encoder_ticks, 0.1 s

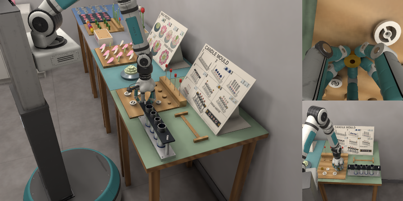R joints 36 48 117 1 15 -81, 409 -256 18, 0 0 -100, 72 69 0, 22, tips 0 -20 146, 18 -6 147, 12 15 147, -11 14 147, -18 -7 147. Torso joints 785. Camera -177 -1219 799, 45 69 -56, 84 -54 0
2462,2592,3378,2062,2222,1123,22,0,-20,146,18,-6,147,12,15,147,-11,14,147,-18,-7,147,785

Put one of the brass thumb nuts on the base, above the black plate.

2467,2551,3394,2060,2246,1112,7,0,-11,143,6,-2,140,4,5,140,-3,3,140,-6,-2,140,785
